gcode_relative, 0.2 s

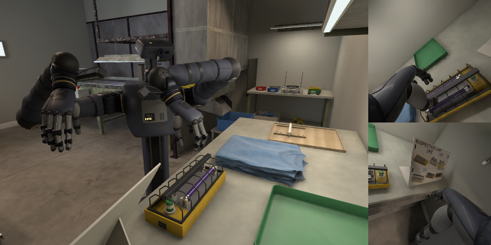R 555 -253 232, 0 0 -100, 100 0 0, 96, tips 15 -12 123, 21 106 124, 4 106 125, -13 107 122, -28 104 102. L 573 74 186, 1 2 -100, -67 -74 -2, 41, tips 15 -19 125, 23 -75 125, 7 -75 125, -10 -41 66, -22 -39 59. Base. Camera 1162 -51 444, -94 18 -30, 19 98 -2

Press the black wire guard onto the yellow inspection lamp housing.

T2 G91 G1 X-12.5 Y4.6 Z21.0 A0.0 B0.0 C0.0 S55.9
T2 M100 (thumb) -0.1 6.5 0.0
T2 M100 (index) 0.0 -7.1 0.1
T2 M100 (middle) 0.0 -7.2 0.1
